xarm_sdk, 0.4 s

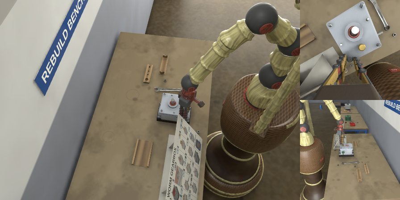R 341 261 151, 0 0 -100, -6 -100 0, 25. Base. Camera 61 962 1465, 32 -43 -85, -84 -54 -4
arm.set_servo_cartesian([341.0, 261.4, 151.4, 179.9, 0.1, -3.4])
arm.set_gripper_position(162)
base.move(0.0, 0.0, 0.0)

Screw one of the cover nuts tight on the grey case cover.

arm.set_servo_cartesian([340.4, 261.3, 152.1, 180.0, 0.2, 50.1])
base.move(0.0, 0.1, 0.0)
